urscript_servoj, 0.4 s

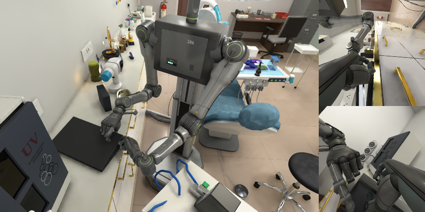R joints -8 -5 117 25 -39 -29, 577 -180 51, 59 15 -79, 76 20 61, 28, tips 19 24 128, 20 87 129, 7 52 88, -12 48 78, -25 46 71. L joints 31 -10 57 -111 95 34, 568 -126 4, 21 -80 -56, 83 45 -33, 0, tips 39 -93 112, 25 -132 144, 6 -48 76, -12 -45 70, -26 -44 65. Torso joints 934. Camera 1031 357 868, -68 -36 -64, -50 87 4
servoj([-0.1373, -0.0843, 2.0454, 0.4374, -0.6865, -0.5106]) # right
rq_move(193) # right
set_thumb([0.019, 0.024, 0.128]) # right
set_index([0.020, 0.087, 0.129]) # right
set_middle([0.007, 0.052, 0.088]) # right
set_ring([-0.012, 0.048, 0.078]) # right
set_little([-0.025, 0.046, 0.071]) # right
servoj([0.5494, -0.1678, 0.9945, -1.9348, 1.6575, 0.5979]) # left
rq_move(255) # left
set_thumb([0.039, -0.093, 0.112]) # left
set_index([0.025, -0.132, 0.144]) # left
set_middle([0.006, -0.048, 0.076]) # left
set_ring([-0.012, -0.045, 0.070]) # left
set_little([-0.026, -0.044, 0.065]) # left
set_torso([0.934])

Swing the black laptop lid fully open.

servoj([-0.1355, -0.0864, 2.0447, 0.4358, -0.6881, -0.5115]) # right
set_thumb([0.020, 0.024, 0.127]) # right
set_middle([0.007, 0.051, 0.088]) # right
set_ring([-0.012, 0.049, 0.079]) # right
servoj([0.5677, -0.1654, 1.0544, -1.9644, 1.6803, 0.6345]) # left
set_index([0.054, -0.129, 0.142]) # left
set_ring([-0.012, -0.045, 0.071]) # left
set_little([-0.026, -0.045, 0.064]) # left
